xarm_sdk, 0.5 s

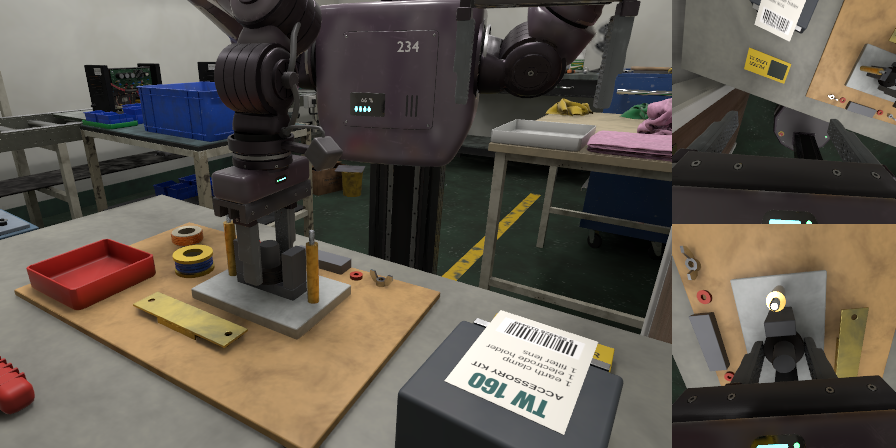R 496 -48 54, 0 0 -100, 97 -23 0, 48. L 451 211 251, 0 0 -100, 0 -100 0, 110. Base. Camera 916 186 288, -88 -32 -36, -34 94 -1
right.set_servo_cartesian([496.3, -48.5, 53.6, -179.9, 0.2, 77.0])
right.set_gripper_position(369)
left.set_servo_cartesian([451.2, 210.8, 250.7, 180.0, 0.2, 0.0])
left.set_gripper_position(850)
base.move(0.0, 0.0, 0.0)

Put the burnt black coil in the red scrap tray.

right.set_servo_cartesian([497.5, -54.6, 113.0, -179.9, 0.2, 77.0])
right.set_gripper_position(293)
left.set_servo_cartesian([451.0, 210.7, 250.9, 180.0, 0.1, 0.0])
base.move(0.1, 0.0, 0.0)
